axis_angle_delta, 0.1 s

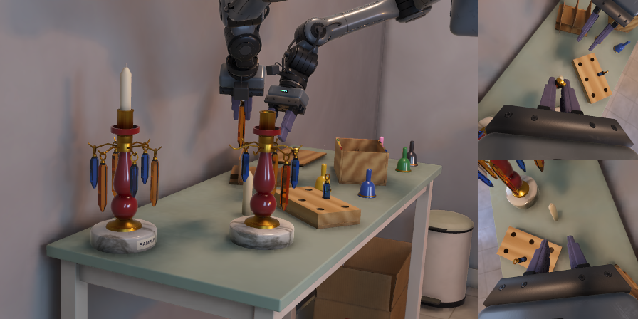R 492 -210 176, 15 54 -83, 97 -26 0, 36. L 524 -39 250, 14 -56 -82, -97 -25 0, 15. Base. Camera 21 1584 518, 29 -93 -22, -95 -31 4

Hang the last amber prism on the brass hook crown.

right position: 0.0 0.0 0.0
left position: 1.3 3.8 -0.8; rotation: 0.00 0.00 -1.00 9.5; gripper: 1.1
base: 0.0 0.0 0.0
